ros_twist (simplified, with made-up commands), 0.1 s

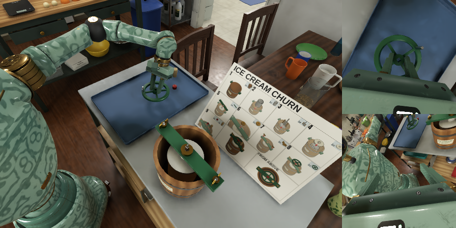R 355 -190 347, -15 82 -55, 93 -7 -37, 110. L 489 428 71, -17 -33 -93, -90 44 1, 29. Base. Camera 607 -191 686, -4 62 -78, 99 11 4

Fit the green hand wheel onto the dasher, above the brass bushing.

right_twist: {linear: {x: 0.000, y: 0.000, z: 0.000}, angular: {x: 0.00, y: 0.00, z: 0.00}}
right_gripper: {position: 0.110}
left_twist: {linear: {x: 0.051, y: -0.119, z: 0.213}, angular: {x: -0.06, y: -0.03, z: 0.96}}
left_gripper: {position: 0.000}
cmd_vel: {linear: {x: 0.000, y: 0.000}, angular: {z: 0.00}}
